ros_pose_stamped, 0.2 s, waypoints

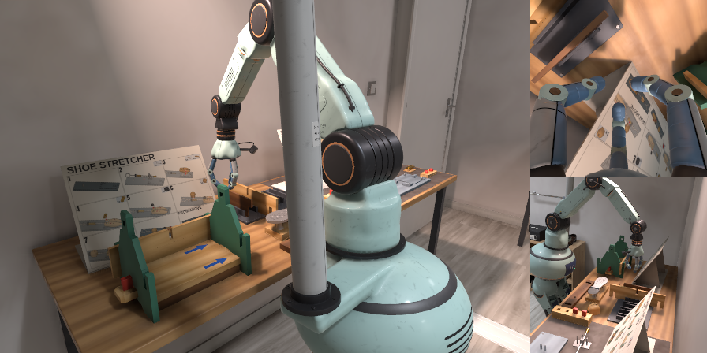R 519 -61 152, 1 3 -100, -41 91 3, 37, tips 0 -27 146, 22 13 147, -23 13 147. Base. Camera -367 546 510, 72 -63 -30, -66 -75 -1
pose: {position: {x: 0.5193, y: -0.0605, z: 0.1518}, orientation: {x: -0.211, y: 0.977, z: 0.015, w: 0.009}}
gripper: {position: 0.0371}
thumb: {thumb_x: 0.0000, thumb_y: -0.0272, thumb_z: 0.1460}
index: {index_x: 0.0223, index_y: 0.0133, index_z: 0.1465}
middle: {middle_x: -0.0229, middle_y: 0.0133, middle_z: 0.1465}
base: {forward: 0.0000, left: 0.0000, turn_left: 0.000}

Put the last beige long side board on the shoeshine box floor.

pose: {position: {x: 0.5419, y: -0.1155, z: 0.1408}, orientation: {x: -0.104, y: 0.995, z: 0.005, w: 0.007}}
gripper: {position: 0.0373}
thumb: {thumb_x: 0.0000, thumb_y: -0.0270, thumb_z: 0.1460}
index: {index_x: 0.0220, index_y: 0.0126, index_z: 0.1462}
middle: {middle_x: -0.0228, middle_y: 0.0132, middle_z: 0.1466}
